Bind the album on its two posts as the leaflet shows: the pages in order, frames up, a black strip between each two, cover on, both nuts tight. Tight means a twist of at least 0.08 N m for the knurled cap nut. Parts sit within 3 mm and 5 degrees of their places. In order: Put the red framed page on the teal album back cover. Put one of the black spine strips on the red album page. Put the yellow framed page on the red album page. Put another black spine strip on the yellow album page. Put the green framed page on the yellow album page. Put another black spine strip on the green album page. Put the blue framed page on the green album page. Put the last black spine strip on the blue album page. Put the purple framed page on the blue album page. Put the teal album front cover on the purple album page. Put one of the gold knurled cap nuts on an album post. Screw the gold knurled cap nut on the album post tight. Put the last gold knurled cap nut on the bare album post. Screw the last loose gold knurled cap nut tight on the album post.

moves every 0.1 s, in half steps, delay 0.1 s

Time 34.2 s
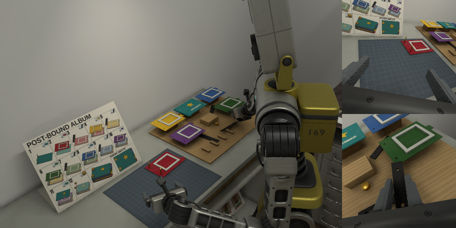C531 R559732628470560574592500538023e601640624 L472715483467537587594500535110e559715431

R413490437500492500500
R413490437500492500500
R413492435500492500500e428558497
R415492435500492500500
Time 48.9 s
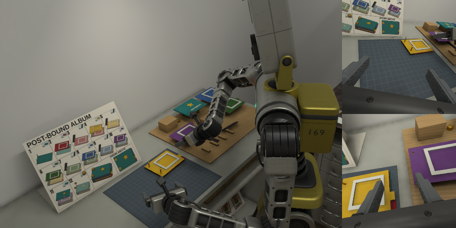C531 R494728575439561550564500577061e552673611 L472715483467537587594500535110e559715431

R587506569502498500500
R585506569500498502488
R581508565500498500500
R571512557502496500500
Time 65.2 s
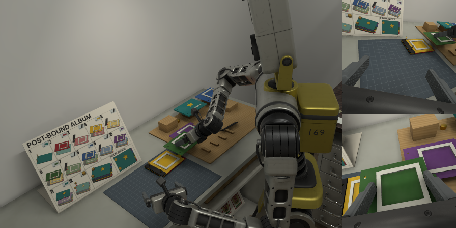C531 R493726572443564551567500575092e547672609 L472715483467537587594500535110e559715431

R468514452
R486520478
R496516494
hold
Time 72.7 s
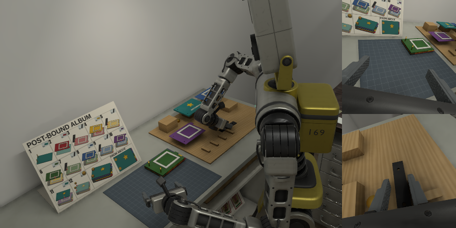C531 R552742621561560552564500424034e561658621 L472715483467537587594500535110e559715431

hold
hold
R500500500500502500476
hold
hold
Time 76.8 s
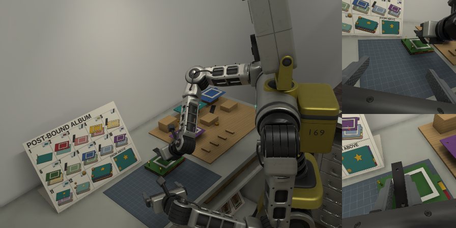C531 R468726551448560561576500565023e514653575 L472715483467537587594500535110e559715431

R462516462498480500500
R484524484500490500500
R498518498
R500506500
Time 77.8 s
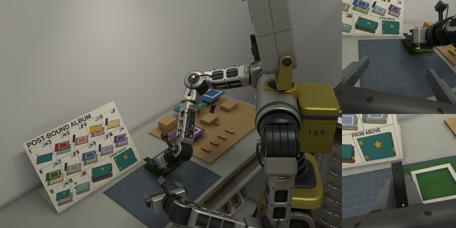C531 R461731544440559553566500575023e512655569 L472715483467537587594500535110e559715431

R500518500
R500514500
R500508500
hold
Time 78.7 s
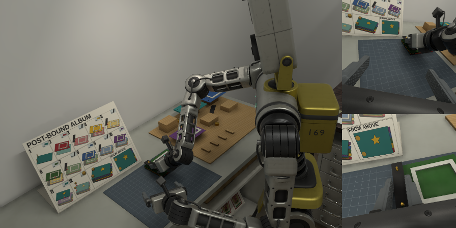C531 R461736544439559554566500575023e513659568 L472715483467537587594500535110e559715431

R500512500500500500514
R500506500500500500508
hold
hold
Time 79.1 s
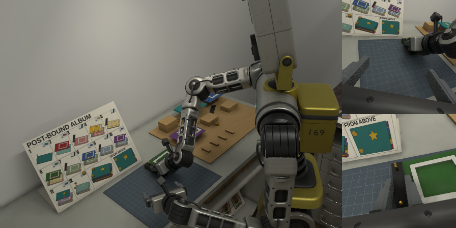C531 R461739544440559554566500575023e513661567 L472715483467537587594500535110e559715431

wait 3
R500500500
hold
hold
R500478500
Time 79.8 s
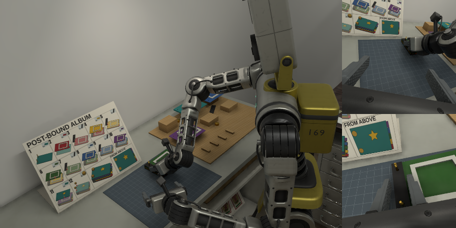C531 R461739544440559554566500575031e513661567 L472715483467537587594500535110e559715431

R502458504
R512448526
R526452552500500500509
R539468576
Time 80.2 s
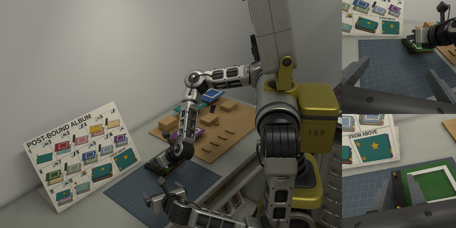C531 R463730547439559554566500575031e513655571 L472715483467537587594500535110e559715431

R547486592e537482592
R549492598500502498500e553498602
R551494598500502498511e567506603
R551492598e579508599
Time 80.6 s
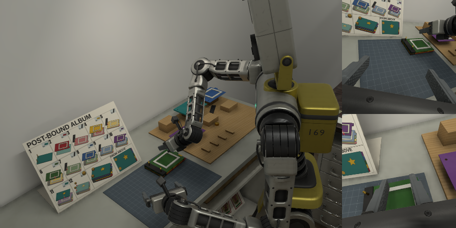C531 R473726567440559554566500575051e521651591 L472715483467537587594500535110e559715431

R549492598500502500500e589506593
R549494598e597506583
R549494598500500500511e607502575
R551492598500500500500e611496563
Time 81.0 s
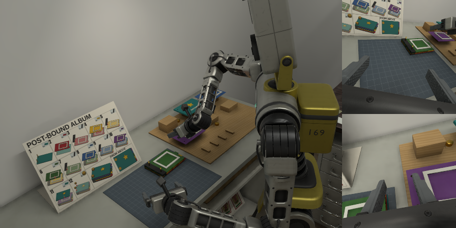C531 R484725588441560554567500574062e540652611 L472715483467537587594500535110e559715431

R551492598e617492553
R549492598500502500500e614488541
R549492598500502500511e610482529
R551492598e610478519
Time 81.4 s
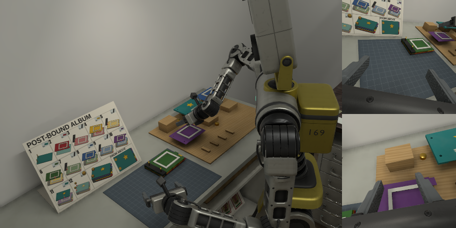C531 R495723610441560554568500574073e565650623 L472715483467537587594500535110e559715431

R551492598e610480509
R551492598e604484501
R551494598500502500510
R549492598
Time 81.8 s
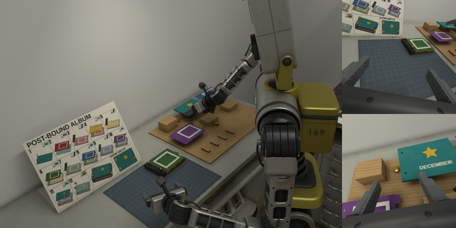C531 R507721631441560554568500574083e589646626 L472715483467537587594500535110e559715431

R549492598
R551492598
R551492598500502498511
R551492598
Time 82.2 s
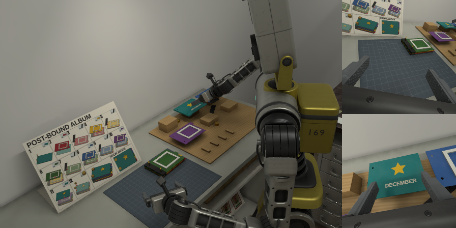C531 R518719653442560555568500573094e605642623 L472715483467537587594500535110e559715431

R551492598500500500511
R551492598
R549492596
R547496590500502500500
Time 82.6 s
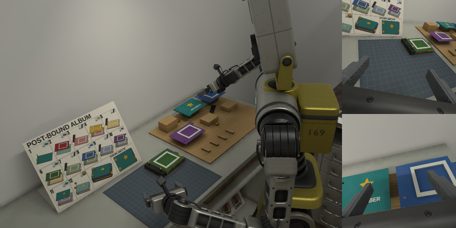C531 R529718674442560555568500573105e612640620 L472715483467537587594500535110e559715431

R541502580
R526514552
R512524524
R502518508
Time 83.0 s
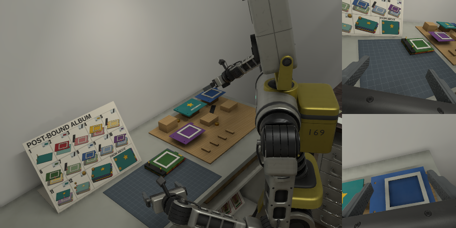C531 R536719688442561555569500573105e611641621 L472715483467537587594500535110e559715431

R500506500
hold
hold
R500514500
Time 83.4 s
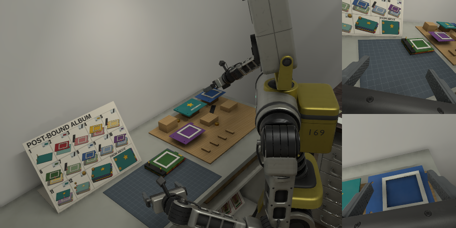C531 R536721689442561555569500573105e611643621 L472715483467537587594500535110e559715431

R500526500
R500528500498500500500
R502526500
R502522500
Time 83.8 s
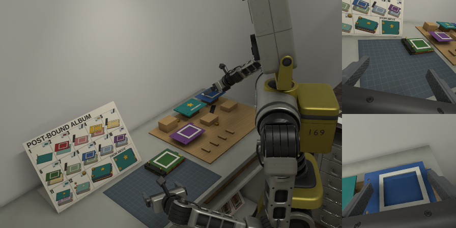C531 R537726689442561554569500573105e610647621 L472715483467537587594500535110e559715431

R502516500
hold
hold
R500500500
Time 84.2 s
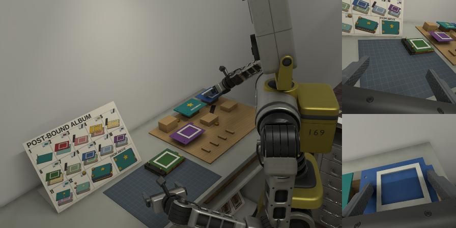C531 R537729689443561554569500572105e610650621 L472715483467537587594500535110e559715431

R500500500500500500473
hold
hold
hold
R500498500
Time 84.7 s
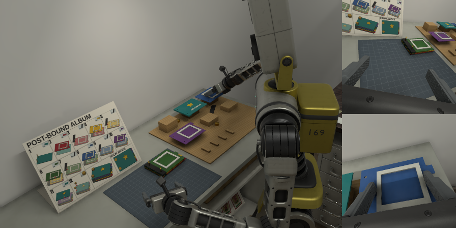C531 R537729689443561554569500572092e610650621 L472715483467537587594500535110e559715431

R500482500
R500466500
R498464498
R498468500
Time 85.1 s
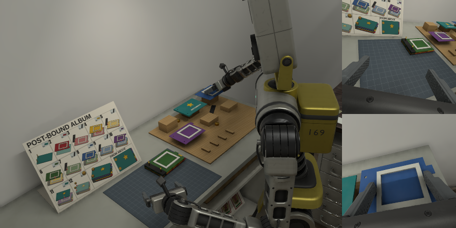C531 R537724689443561555569500572092e610646621 L472715483467537587594500535110e559715431

R498482500
R500494500
hold
hold
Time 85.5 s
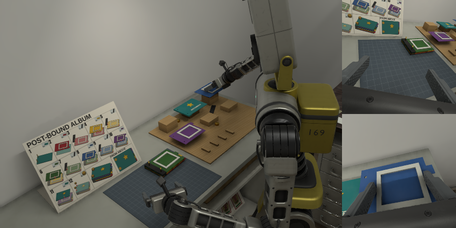C531 R537721689443561554569500572092e610642621 L472715483467537587594500535110e559715431

R494500480
R484502456
R473504430
R465504412
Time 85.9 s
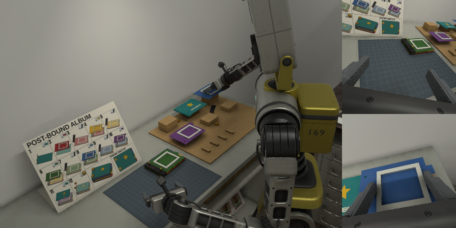C531 R534721682443561555569500572092e611641621 L472715483467537587594500535110e559715431

R461504402
R459504398500498500500
R459504396
R459504398
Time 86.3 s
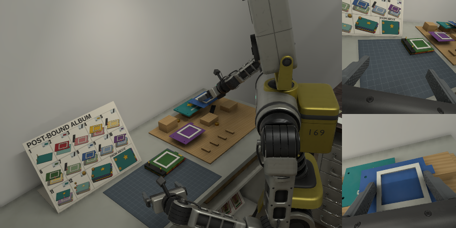C531 R526722661442561554569500573092e611640621 L472715483467537587594500535110e559715431

R459504398
R459506398498498500500
R459506398
R459504398500498500500
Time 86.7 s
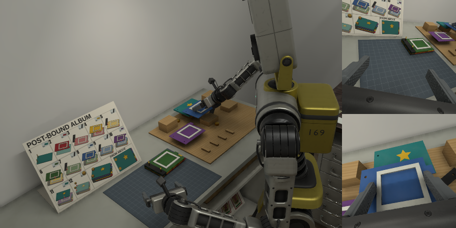C531 R517723638442561554568500573092e603642623 L472715483467537587594500535110e559715431

R459504398
R459504398
R459504398500498500500
R459504398e394532491
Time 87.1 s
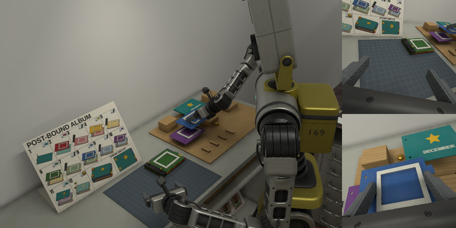C531 R508723616441561553567500574092e587648626 L472715483467537587594500535110e559715431

R459504398e388534481
R459504398
R461506398500498500500
R459504398
